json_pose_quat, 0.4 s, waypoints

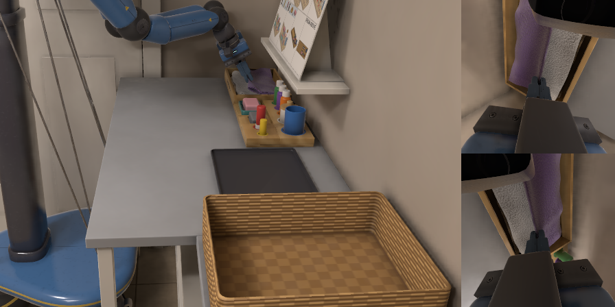R 627 118 74, 50 0 -87, 87 0 50, 4. L 627 253 73, 51 0 -86, -86 0 -51, 4. Base. Camera 370 -1665 624, 11 90 -42, 99 -10 4
{"right": {"position": [0.627, 0.118, 0.074], "rotation": [0.183, 0.685, 0.681, 0.181], "gripper": 0.004}, "left": {"position": [0.627, 0.253, 0.073], "rotation": [0.187, -0.682, 0.683, -0.185], "gripper": 0.004}, "base": [0.000, 0.000, 0.000]}

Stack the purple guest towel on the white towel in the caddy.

{"right": {"position": [0.614, 0.117, 0.064], "rotation": [0.132, 0.696, 0.694, 0.131], "gripper": 0.001}, "left": {"position": [0.614, 0.254, 0.063], "rotation": [0.135, -0.693, 0.696, -0.132], "gripper": 0.001}}
